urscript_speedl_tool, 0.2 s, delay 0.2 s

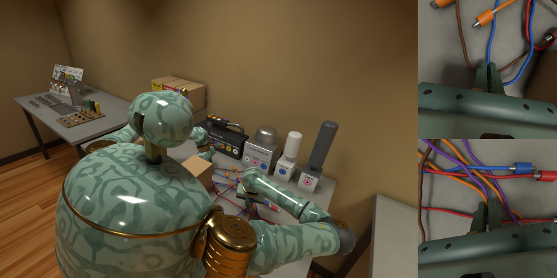R 208 703 631, 11 95 29, 95 -1 -31, 6. L 46 709 864, 35 91 -20, -49 -1 -87, 5. Base. Camera 732, 2 51 86, 100 -4 0

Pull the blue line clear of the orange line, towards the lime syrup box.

speedl(in_tool([0.003, 0.004, -0.002, 0.00, 0.00, 0.00]), a=5) # right
rq_move(255) # right
speedl(in_tool([0.004, -0.001, -0.016, 0.00, 0.00, 0.00]), a=5) # left
rq_move(255) # left
set_base([0.000, 0.000, 0.00])
